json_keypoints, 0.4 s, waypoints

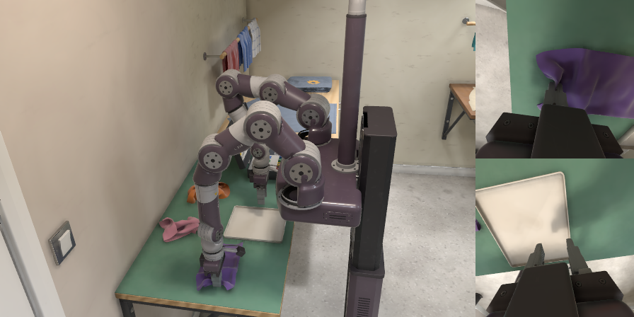R 258 -205 90, -1 0 -100, 4 -100 0, 46. L 333 210 15, 0 -4 -100, 5 -100 4, 3. Base. Camera -45 1204 1040, 24 -85 -47, -97 -24 -6
{"right": {"points": [258.9, -204.8, 210.5, 256.6, -171.5, 90.6, 259.3, -237.5, 90.4]}, "left": {"points": [333.3, 214.6, 135.2, 333.6, 198.4, 15.8, 332.5, 221.0, 14.8]}, "base": [0.0, 0.0, 0.000]}

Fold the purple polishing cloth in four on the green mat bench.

{"right": {"points": [259.1, -204.8, 210.6, 256.7, -171.5, 90.7, 259.4, -237.5, 90.5]}, "left": {"points": [336.2, 193.3, 169.6, 336.7, 185.8, 49.4, 335.6, 206.7, 49.9]}}
